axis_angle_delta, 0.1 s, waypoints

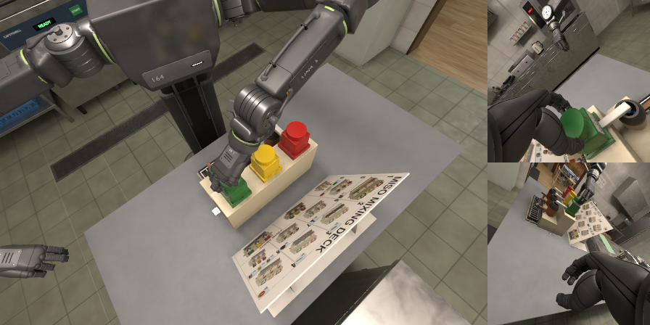R 448 -449 202, 0 0 -100, 34 94 0, 22, tips 13 22 104, 20 57 105, 6 56 105, -9 34 55, -18 33 50. L 458 9 248, 1 3 -100, -30 95 2, 46, tips 12 -11 104, 20 -70 105, 5 -70 105, -8 -36 47, -18 -35 42. Base. Camera 705 -5 750, -47 10 -88, 39 91 -10

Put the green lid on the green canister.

right position: 0.0 0.0 0.0; rotation: -0.20 -0.47 0.86 0.4; gripper: 2.2; thumb: 0.0 0.0 0.0; index: 0.0 0.1 0.0; middle: 0.0 0.0 0.0; ring: 0.0 0.0 0.0; little: -0.1 0.0 0.0
left position: 0.1 0.1 -0.1; rotation: 0.00 0.02 -1.00 43.2; gripper: 3.2; thumb: 0.2 -2.4 -0.5; index: -0.1 1.3 -0.1; middle: 0.0 1.3 -0.2; ring: 0.0 0.2 0.1; little: 0.1 0.1 0.1
base: 0.0 0.0 0.0
